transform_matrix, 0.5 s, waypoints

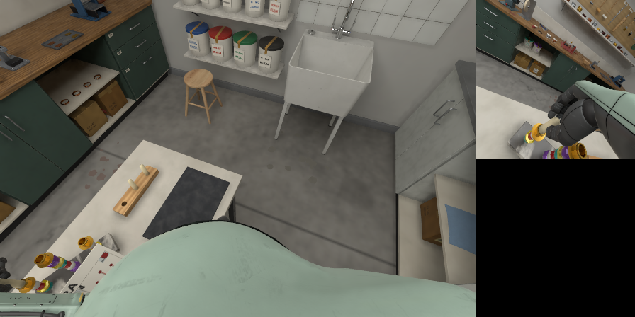R 348 577 209, 0 0 -100, 84 55 0, 15, tips 20 37 149, 31 71 151, 9 72 150, -13 49 73. Base. Camera 98 -23 878, 53 -18 -83, -32 -95 0
matrix: -0.547 0.837 0.001 0.348 0.837 0.547 0.002 0.577 0.001 0.002 -1.000 0.209; gripper: 0.015; thumb: 0.020 0.037 0.149; index: 0.031 0.071 0.151; middle: 0.009 0.072 0.150; ring: -0.013 0.049 0.073
base: 0.000 0.000 0.000

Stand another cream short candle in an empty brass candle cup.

gripper: 0.033; thumb: 0.020 0.031 0.149; index: 0.031 0.081 0.150; middle: 0.009 0.081 0.150; ring: -0.013 0.049 0.079
